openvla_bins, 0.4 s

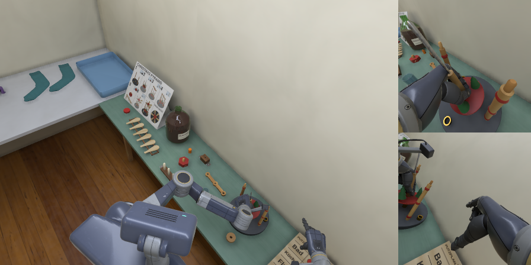R 452 441 1138, 1 14 99, 14 -98 14, 72, tips 15 -12 123, 16 105 124, 6 44 75, -10 40 66, -21 39 60. L 262 372 1320, 43 49 76, 21 77 -61, 0, tips 18 -38 123, 17 -52 124, 6 -45 64, -10 -41 56, -22 -41 52. Base. Camera 1304, 6 -68 -73

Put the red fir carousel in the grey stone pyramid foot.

128 128 128 128 128 128 191 128 128 128 128 128 128 128 128 128 128 128 128 128 128 128 128 128 127 128 128 128 48 127 136 128 127 122 129 128 129 134 128 129 134 128 129 132 128 128 128
